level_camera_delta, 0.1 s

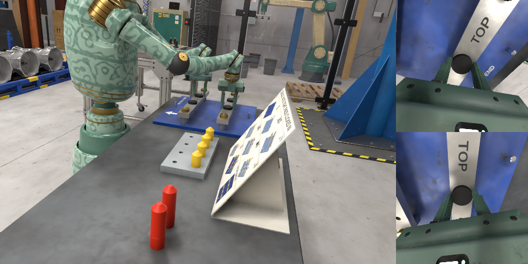R 176 377 1313, 0 100 1, 100 -1 4, 42. L 41 377 1487, 1 100 0, -100 1 -4, 42. Base. Camera 464, 3 37 93, 100 -9 0

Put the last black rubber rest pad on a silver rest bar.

R500504500500500501488 L500504500500500501488 B500500500
